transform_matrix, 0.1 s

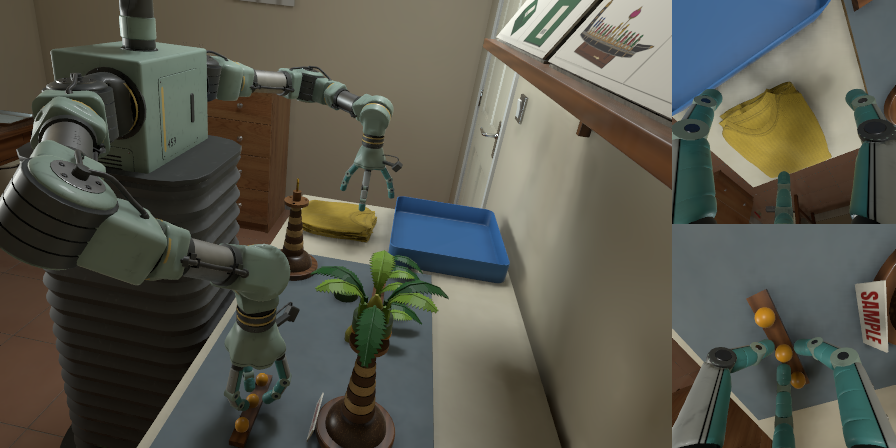R 391 -346 43, 0 0 -100, 60 -80 0, 28, tips 0 -21 147, 19 11 147, -19 11 147. L 480 362 139, 0 0 -100, 0 -100 0, 142, tips 0 82 147, 71 -41 147, -71 -41 147. Base. Camera 571 -909 648, -12 89 -43, 98 18 10
right matrix: 0.803 0.597 0.000 0.391 0.597 -0.803 -0.001 -0.346 0.000 0.001 -1.000 0.043; gripper: 0.028; thumb: 0.000 -0.021 0.147; index: 0.019 0.011 0.147; middle: -0.019 0.011 0.147
left matrix: 1.000 0.001 0.001 0.480 0.001 -1.000 0.004 0.362 0.002 -0.004 -1.000 0.139; gripper: 0.142; thumb: 0.000 0.082 0.147; index: 0.071 -0.041 0.147; middle: -0.071 -0.041 0.147
base: 0.000 0.000 0.000

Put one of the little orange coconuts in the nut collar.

right matrix: 0.803 0.597 0.002 0.391 0.597 -0.803 0.000 -0.346 0.002 0.001 -1.000 0.039; gripper: 0.017; thumb: 0.000 -0.015 0.147; index: 0.014 0.008 0.147; middle: -0.015 0.008 0.147
left matrix: 1.000 0.001 0.002 0.480 0.001 -1.000 0.004 0.362 0.002 -0.004 -1.000 0.140
